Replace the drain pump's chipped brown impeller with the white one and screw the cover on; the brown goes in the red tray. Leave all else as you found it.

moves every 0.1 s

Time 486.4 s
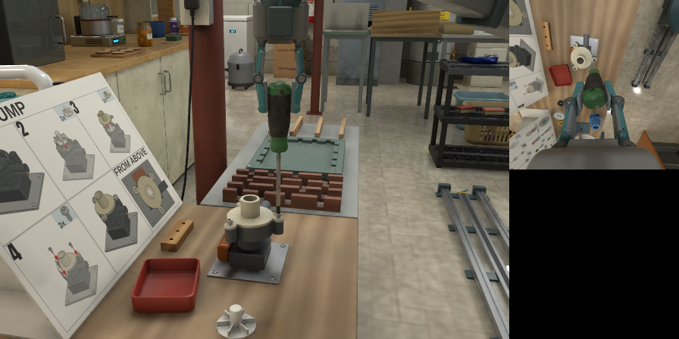C521 R508536416500600500600500508032e531486422

R500502500500422500500
R500502499500423500500
R500502499500423500500
R500502500500423500500
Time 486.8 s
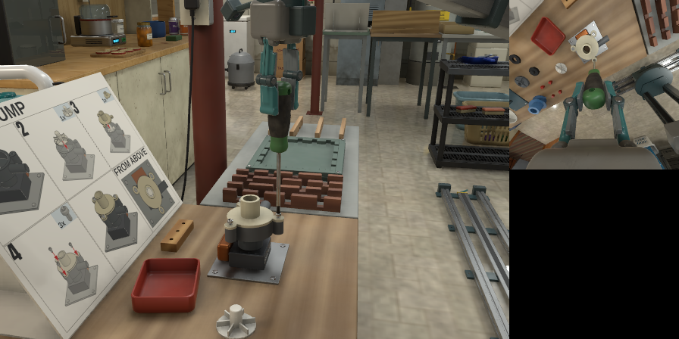C521 R508536415500600500556500583032e531486422

R501502500500427501500
R501502500500447501500
hold
hold
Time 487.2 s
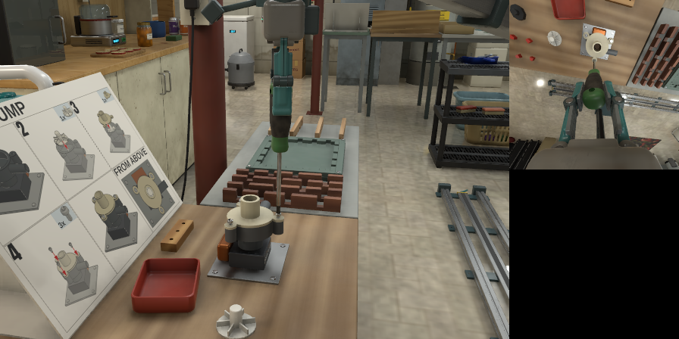C521 R509535415500600500493500600032e532486422

R499502500
R499502500500499500500
hold
hold
